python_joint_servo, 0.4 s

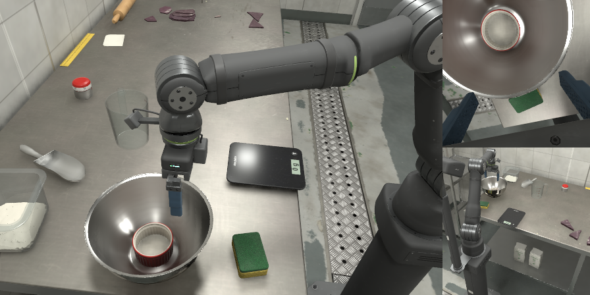R joints -17 39 56 0 84 17, 631 190 1073, 0 1 -100, 0 -100 -1, 110. Camera 540 644 1581, 3 -75 -66, -99 -9 5
arm.servo_j([-0.299, 0.689, 0.976, 0.006, 1.473, 0.300])
arm.gripper.move(0.110)

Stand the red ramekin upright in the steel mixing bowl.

finish()
